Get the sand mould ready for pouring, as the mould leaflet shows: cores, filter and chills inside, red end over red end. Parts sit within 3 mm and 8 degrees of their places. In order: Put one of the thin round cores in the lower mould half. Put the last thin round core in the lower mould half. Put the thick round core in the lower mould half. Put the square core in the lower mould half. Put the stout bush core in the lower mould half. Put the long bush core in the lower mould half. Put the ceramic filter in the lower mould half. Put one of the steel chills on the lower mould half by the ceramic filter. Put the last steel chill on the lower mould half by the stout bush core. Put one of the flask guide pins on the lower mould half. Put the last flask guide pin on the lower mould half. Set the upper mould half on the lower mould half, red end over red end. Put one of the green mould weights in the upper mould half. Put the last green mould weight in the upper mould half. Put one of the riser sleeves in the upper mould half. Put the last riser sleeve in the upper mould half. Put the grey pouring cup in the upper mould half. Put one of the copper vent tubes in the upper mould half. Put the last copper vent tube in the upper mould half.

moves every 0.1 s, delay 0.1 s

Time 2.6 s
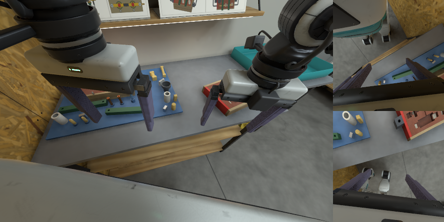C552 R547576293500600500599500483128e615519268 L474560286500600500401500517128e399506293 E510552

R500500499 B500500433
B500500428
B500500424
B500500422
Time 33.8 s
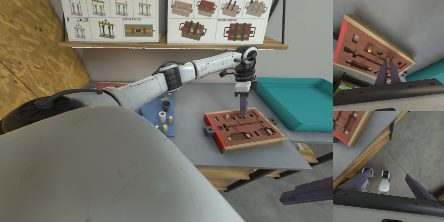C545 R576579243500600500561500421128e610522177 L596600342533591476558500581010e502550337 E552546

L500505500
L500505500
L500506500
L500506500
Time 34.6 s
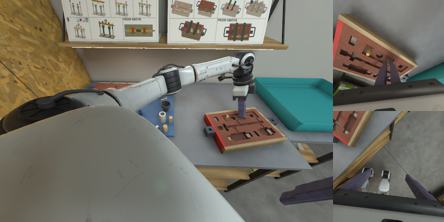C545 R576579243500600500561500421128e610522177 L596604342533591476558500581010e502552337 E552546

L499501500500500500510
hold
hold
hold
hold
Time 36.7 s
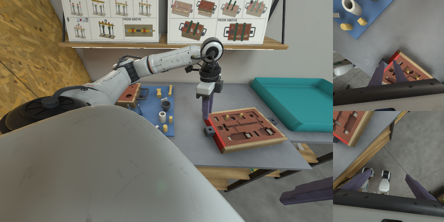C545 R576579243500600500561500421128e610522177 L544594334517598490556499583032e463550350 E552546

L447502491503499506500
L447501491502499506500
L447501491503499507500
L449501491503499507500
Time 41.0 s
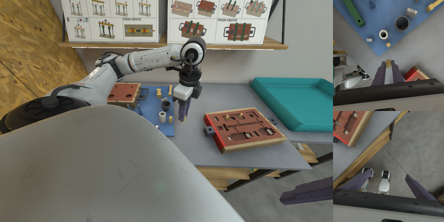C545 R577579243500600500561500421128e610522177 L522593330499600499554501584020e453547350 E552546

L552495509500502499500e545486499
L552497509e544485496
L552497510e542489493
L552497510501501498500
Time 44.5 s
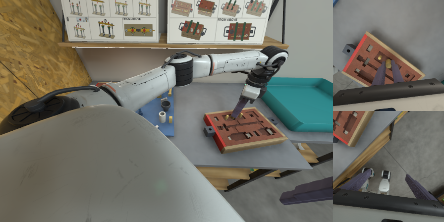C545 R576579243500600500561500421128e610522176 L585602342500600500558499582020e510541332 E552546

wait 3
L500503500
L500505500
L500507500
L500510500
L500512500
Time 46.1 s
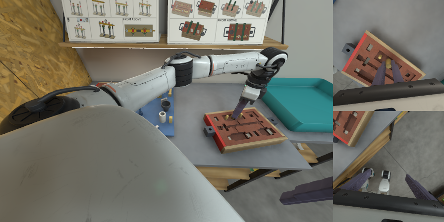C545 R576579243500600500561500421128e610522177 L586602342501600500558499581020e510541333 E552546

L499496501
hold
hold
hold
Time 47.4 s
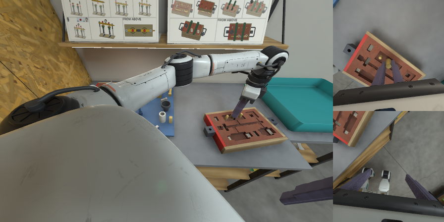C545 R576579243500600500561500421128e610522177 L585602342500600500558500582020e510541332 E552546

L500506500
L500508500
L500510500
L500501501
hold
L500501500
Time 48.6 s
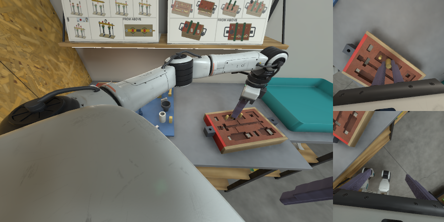C545 R576579243500600500561500421128e610522177 L585602342500600500558499582020e511541332 E552546

L499507500
L499509500
L499511500
L499513500
hold
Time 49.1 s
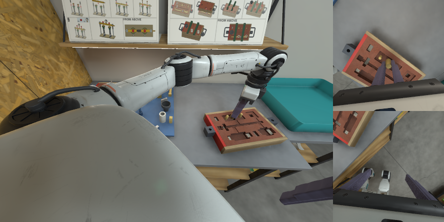C545 R577579244500600500561500421128e610522177 L585602342501600501558499582020e510541333 E552546

hold
L498508501
L498504501
L498500501499500501500
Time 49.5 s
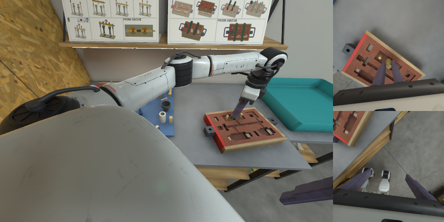C545 R577579244500600500561500421128e610522177 L586603342501600501558499581020e510541333 E552546

L498496501
hold
hold
hold
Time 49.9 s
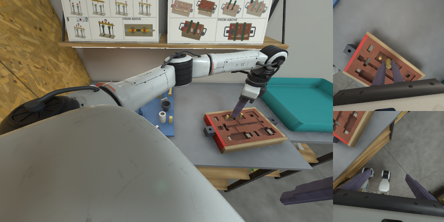C545 R576578243500600500561500421128e610522177 L585601342500600500558500581020e510541333 E552546

L500499500
hold
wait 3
L501501500
L501502500
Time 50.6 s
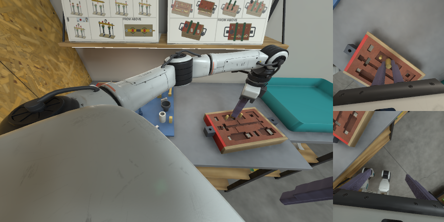C545 R576579243500600500561500421128e610522177 L585601342500600500558500581020e510540333 E552546

L500504500
L500505500
L500504500
L500505500
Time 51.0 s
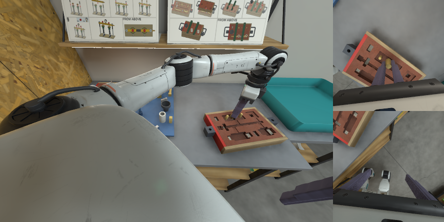C545 R576579243500600500561500421128e610522177 L585602342500600500558500581020e511541332 E552546

L500507500
L500509500
L500511500
L500501500
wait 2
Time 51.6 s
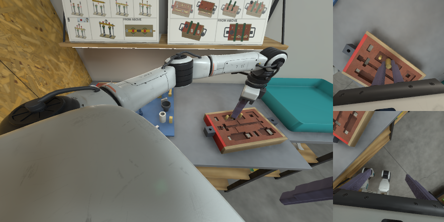C545 R577579244500600500561500421128e610522177 L585602342500600500558500581020e511541332 E552546

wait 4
L500503500
L500505500
L500507500
L500509500
L500511500
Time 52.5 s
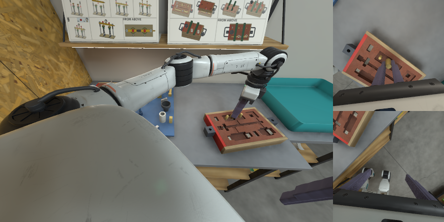C545 R577579244500600500561500421128e610522177 L585602342501600500558499581020e511541333 E552546

L500512500
hold
hold
hold
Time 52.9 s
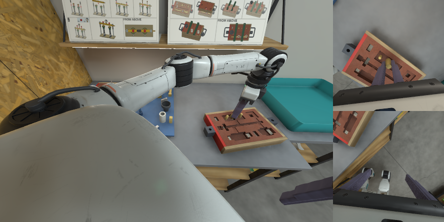C545 R577579244500600500561500421128e610522177 L586603342501600500558499581020e511541333 E552546

L499507501
L499502501
L499497501
L499494501
L500494500
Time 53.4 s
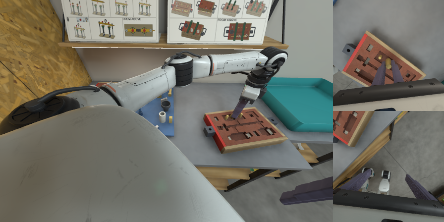C545 R576579243500600500561500421128e609522177 L585602342500600500558500581020e510541332 E552546

hold
L500499500
hold
hold
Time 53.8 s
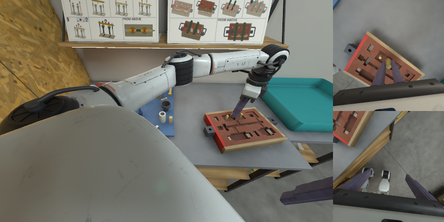C545 R576578243500600500561500421128e610522177 L585601342500600500558500581020e511540332 E552546

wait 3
L499501500
L499503500
L500504500
L500505500
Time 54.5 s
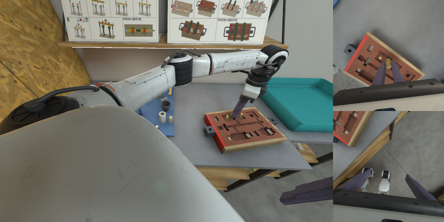C545 R576579243500600500561500421128e610522177 L585601342500600500558500581020e510540333 E552546

L500505500
L500506500
L500507500
L500509500
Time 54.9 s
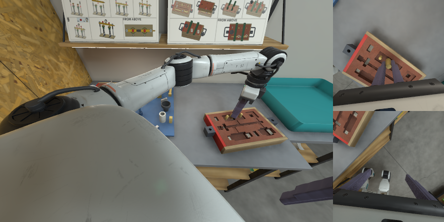C545 R577579244500600500561500421128e610522177 L585602342501600500558500581020e510541333 E552546

L500501500
hold
hold
hold
hold
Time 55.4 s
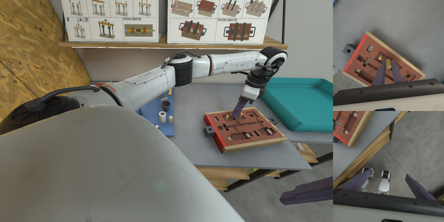C545 R576579243500600500561500421128e610522177 L585602342501600500558500581020e510541333 E552546

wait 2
L500503500
L500505500
L500507500
L500509500
L500510500
L500512500
hold
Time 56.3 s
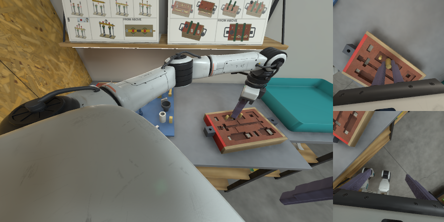C545 R577579244500600500561500421128e610522177 L585603342501600500558499581020e511541333 E552546

hold
L499512501
hold
L499511501
L499507501
L499503501
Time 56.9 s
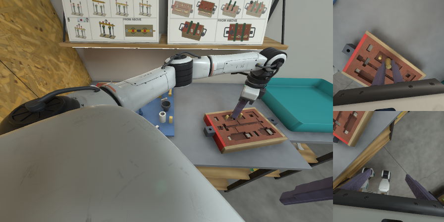C545 R577579244500600500561500421128e610522177 L585603342501600500558499581020e511541333 E552546

L499498501
L499495501
L499494500
hold
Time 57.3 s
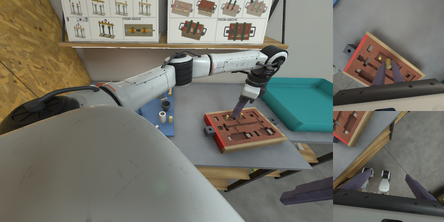C545 R576578243500600500561500421128e610522177 L585601342500600500558500581020e510541332 E552546

hold
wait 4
L501501500
hold
L501502500
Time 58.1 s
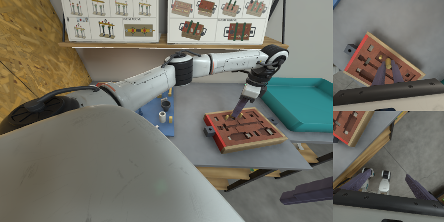C545 R576579243500600500561500421128e610522177 L585601342500600500558500581020e510540332 E552546

L500504500
L500505500
L500505501
L500505500
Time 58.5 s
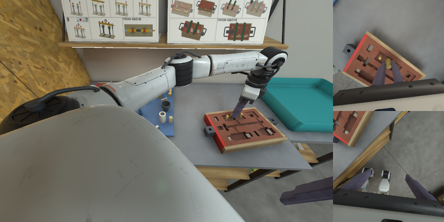C545 R576579243500600500561500421128e610522177 L585602342500600500558500581020e510541332 E552546

L500507500
L500509500
L500511500
L500501501
hold
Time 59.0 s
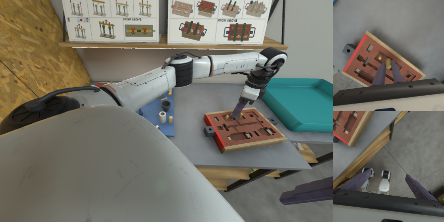C545 R577579244500600500561500421128e610522177 L585603342501600500558499581020e511541333 E552546

hold
L500501500
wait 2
L500502500
L500504500
L500506500
L500507500
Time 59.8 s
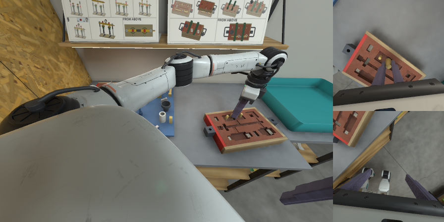C545 R577578244500600500561500421128e610522177 L585603342501600500558500581020e511541332 E552546

L500509500
L500511500
L500512500
hold
L499512501
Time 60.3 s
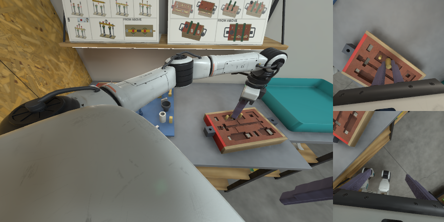C545 R577579244500600500561500421128e610522177 L586603342501600500558499581021e511541333 E552546

hold
hold
L499507501
L499502501
L499498501
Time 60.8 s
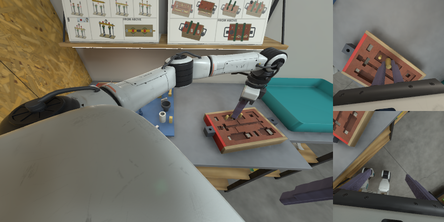C545 R577579244500600500561500421128e610522177 L586603342501600500558499581020e511541332 E552546

L499494501
hold
L500497500
hold
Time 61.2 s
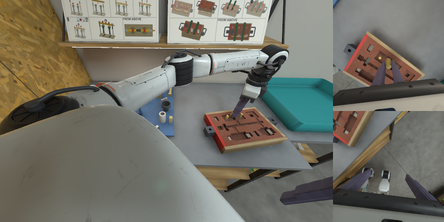C545 R576578243500600500561500421128e610522177 L585601342500600500558500581020e511540332 E552546

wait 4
L500500500499500499500
L500499499498500498500
L501499499497500496500
L501499499496500494500
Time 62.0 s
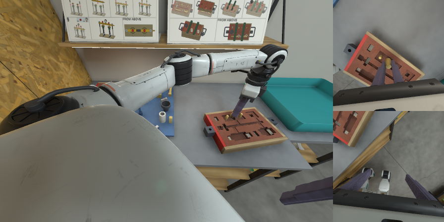C545 R576579243500600500561500421128e610522177 L585601342502600498558500581020e510540333 E552546

L501498499495500493500
L501498499494500492500
L501498499494500492500
L500498499494500492500
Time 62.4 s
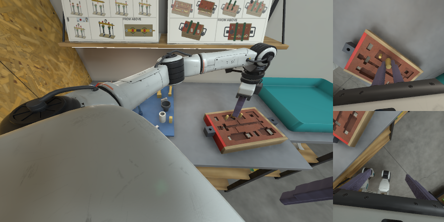C545 R576579243500600500561500421128e610522177 L586600341512599492558500581020e504543338 E552546

L501498499494500492500
L501499500495500493500
L501499500496500495500
L500499500498500497500
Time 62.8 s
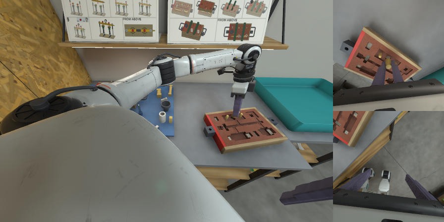C545 R576579243500600500561500421128e610522177 L586599341523596483558500581020e497546341 E552546

hold
L500500499
hold
hold
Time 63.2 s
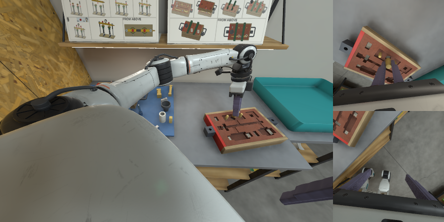C545 R576579243500600500561500421128e610522177 L586599341526595482558500582020e495546342 E552546

hold
L500501500
L500503500
L500505500
L500506500
